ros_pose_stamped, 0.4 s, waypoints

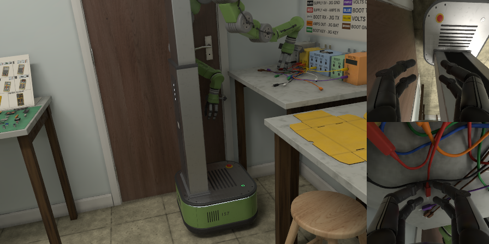R 497 91 871, -25 15 -95, -51 -86 0, 19, tips 19 -18 146, 18 17 146, -18 18 146, -18 -18 146. L 56 192 600, -25 0 -97, 0 -100 0, 50, tips 18 33 146, 18 -33 146, -18 -33 146, -18 33 146. Base. Camera -407 -1714 1305, 14 93 -35, 98 -19 -10
right_pose: {position: {x: 0.4966, y: 0.0906, z: 0.8706}, orientation: {x: -0.953, y: 0.262, z: 0.145, w: 0.040}}
right_gripper: {position: 0.0189}
right_thumb: {thumb_x: 0.0186, thumb_y: -0.0178, thumb_z: 0.1463}
right_index: {index_x: 0.0184, index_y: 0.0171, index_z: 0.1463}
right_middle: {middle_x: -0.0184, middle_y: 0.0180, middle_z: 0.1464}
right_ring: {ring_x: -0.0184, ring_y: -0.0178, ring_z: 0.1462}
left_pose: {position: {x: 0.0562, y: 0.1923, z: 0.5997}, orientation: {x: -0.992, y: 0.000, z: 0.125, w: 0.000}}
left_gripper: {position: 0.0500}
left_thumb: {thumb_x: 0.0184, thumb_y: 0.0331, thumb_z: 0.1464}
left_index: {index_x: 0.0184, index_y: -0.0329, index_z: 0.1464}
left_middle: {middle_x: -0.0184, middle_y: -0.0329, middle_z: 0.1464}
left_ring: {ring_x: -0.0184, ring_y: 0.0329, ring_z: 0.1464}
base: {forward: 0.0000, left: 0.0000, turn_left: 0.000}

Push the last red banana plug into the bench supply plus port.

right_pose: {position: {x: 0.5132, y: 0.0813, z: 0.8646}, orientation: {x: -0.964, y: 0.265, z: 0.000, w: -0.001}}
right_gripper: {position: 0.0209}
right_thumb: {thumb_x: 0.0186, thumb_y: -0.0181, thumb_z: 0.1464}
right_index: {index_x: 0.0184, index_y: 0.0192, index_z: 0.1463}
right_middle: {middle_x: -0.0184, middle_y: 0.0182, middle_z: 0.1461}
right_ring: {ring_x: -0.0184, ring_y: -0.0177, ring_z: 0.1459}
left_pose: {position: {x: 0.0555, y: 0.1919, z: 0.5999}, orientation: {x: -0.992, y: 0.000, z: 0.123, w: 0.000}}
left_gripper: {position: 0.0504}
left_thumb: {thumb_x: 0.0184, thumb_y: 0.0329, thumb_z: 0.1463}
left_index: {index_x: 0.0184, index_y: -0.0326, index_z: 0.1469}
left_middle: {middle_x: -0.0184, middle_y: -0.0326, middle_z: 0.1469}
left_ring: {ring_x: -0.0184, ring_y: 0.0326, ring_z: 0.1469}
base: {forward: -0.0002, left: 0.0000, turn_left: 0.000}
